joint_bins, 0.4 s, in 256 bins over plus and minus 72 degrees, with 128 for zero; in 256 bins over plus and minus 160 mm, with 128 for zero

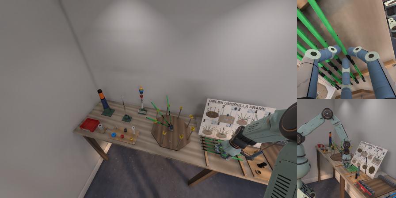R joints 23 38 108 7 27 -148, 416 -192 19, 0 0 -100, -49 87 0, 19, tips 0 -21 147, 9 5 146, -19 9 147. Torso joints 271. Base. Camera 54 230 740, 72 18 -67, 24 -97 0

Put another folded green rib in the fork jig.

127 123 128 127 134 133 7 128 128 128 128 128 128 128 128 128 128 128 128 128
